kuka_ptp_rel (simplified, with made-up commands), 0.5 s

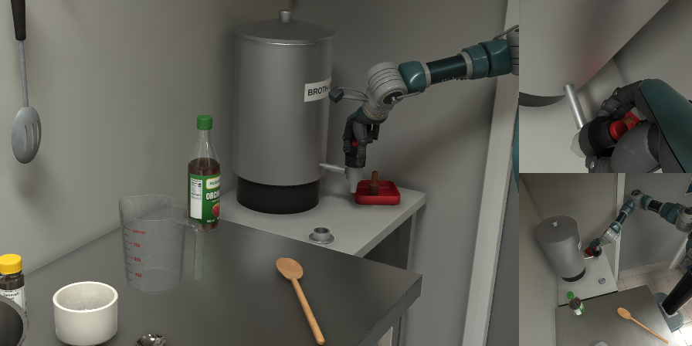R joints 79 73 -94 111 -136 81 -80, 510 -380 146, 1 1 -100, 60 -80 0, 39, tips 16 20 124, 25 75 125, 7 75 125, -10 40 60, -21 40 54. Torso joints 785. Base. Camera -51 1382 776, 39 -86 -35, -91 -42 3

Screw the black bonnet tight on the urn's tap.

PTP_REL {A1 -0.64, A2 -8.70, A3 2.13, A4 -8.70, A5 8.14, A6 17.15, A7 24.21}
GRIP(24.5)
SET_ring({ring_x 0.1, ring_y 1.2, ring_z -2.5})
SET_little({little_x -0.3, little_y 0.9, little_z -0.9})
SET_torso({t1 2.4})
